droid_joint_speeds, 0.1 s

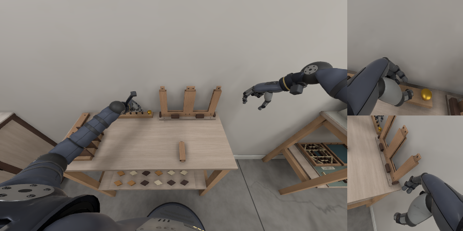R joints 100 50 -103 71 123 -58 -45, 638 -278 231, 1 0 -100, 54 84 0, 56, tips 15 11 125, 23 82 126, 6 82 125, -10 40 66, -22 39 59. L joints 24 48 -26 94 27 -53 83, 636 351 78, 40 -41 -82, -73 -69 -1, 11, tips 15 -28 125, 15 -65 125, 6 -44 75, -10 -40 66, -21 -39 60. Torso joints 767. Base. Head 12 47. Camera 128 16 618, 67 14 -73, 21 -98 0

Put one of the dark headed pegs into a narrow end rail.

[0.00, 0.01, 0.00, 0.00, 0.00, 0.00, 0.00, 0.41, 0.000, 0.000, 0.000, 0.000, 0.000, 0.000, 0.000, 0.000, 0.000, 0.000, 0.000, 0.000, 0.000, 0.000, 0.000, -0.09, -0.12, -0.02, -0.21, -0.13, 0.23, -0.02, 0.89, 0.000, 0.000, 0.000, 0.000, 0.000, 0.000, 0.000, 0.000, 0.000, 0.000, 0.000, 0.000, 0.000, 0.000, 0.000, 0.000, 0.000, 0.000, 0.00, 0.00, 0.00]
